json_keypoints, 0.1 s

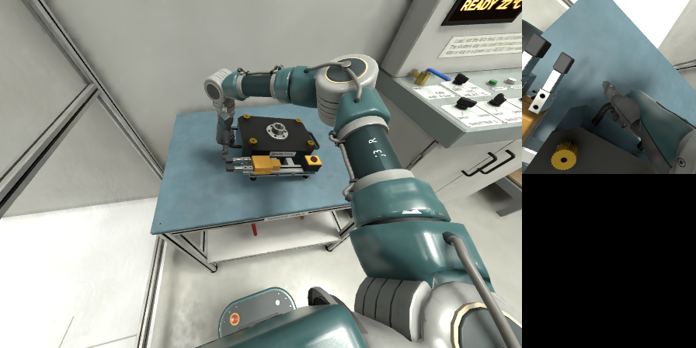R 612 -88 890, -6 -58 -81, 10 80 -59, 0, tips 64 96 80, 23 46 55, 5 45 53, -13 44 53, -28 42 58. Base. Head -17 52. Camera 131 -24 1343, 58 -18 -79, -29 -96 0
{"arm": {"points": [619.0, -17.8, 986.8, 610.9, -96.0, 895.6, 613.0, -80.0, 883.8], "thumb": [64.3, 95.9, 79.7], "index": [22.7, 45.7, 54.9], "middle": [5.0, 44.7, 53.2], "ring": [-12.5, 43.7, 52.7], "little": [-28.4, 41.7, 57.6]}, "base": [0.0, 0.0, 0.000], "head": [-0.295, 0.908]}

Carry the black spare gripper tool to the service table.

{"arm": {"points": [617.2, -9.3, 964.7, 611.9, -85.6, 871.7, 614.7, -69.4, 860.4], "thumb": [64.1, 95.9, 79.9], "index": [22.9, 48.4, 55.1], "middle": [5.0, 46.5, 52.5], "ring": [-12.6, 45.1, 50.7], "little": [-29.0, 41.5, 56.6]}, "base": [0.0, -0.1, 0.000]}
